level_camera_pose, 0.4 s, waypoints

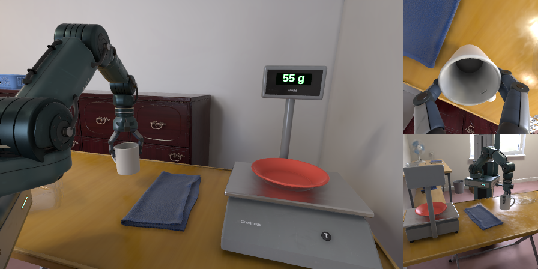R -256 236 727, -1 100 0, -90 0 -43, 69, tips 0 -44 122, 10 41 123, -10 38 123. Camera 360, 1 23 97, 100 -2 0
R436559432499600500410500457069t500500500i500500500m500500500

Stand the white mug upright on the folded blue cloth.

R467559417500600500403500478054t500530495i500473496m500476496
